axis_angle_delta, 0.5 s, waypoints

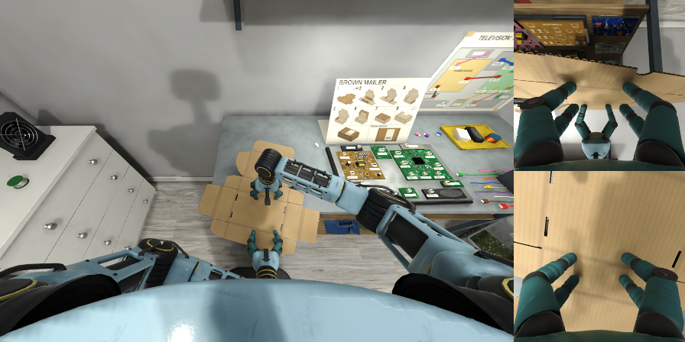R 433 -37 40, 5 -1 -100, 0 100 -1, 60, tips 19 -38 131, 19 38 131, -19 38 131, -19 -39 131. L 272 -29 4, 86 0 -51, 0 100 0, 62, tips 18 39 131, 19 -39 131, -19 -39 131, -19 39 131. Base. Head 0 56. Camera 122 0 668, 56 0 -83, 0 -100 0

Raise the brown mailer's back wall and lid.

right position: 0.2 0.3 -2.9; rotation: 0.86 -0.47 0.20 0.6; gripper: 6.0; index: 0.0 0.1 0.0; middle: 0.0 0.2 0.1; ring: 0.0 0.1 0.0
left position: 1.1 0.0 0.0; rotation: 0.08 -0.99 0.07 0.5; gripper: 6.3; thumb: 0.0 0.0 0.0; index: 0.0 -0.1 0.1; middle: 0.0 0.0 0.0; ring: 0.0 0.0 0.0
base: 0.0 0.0 0.0
head: -0.2 -0.1
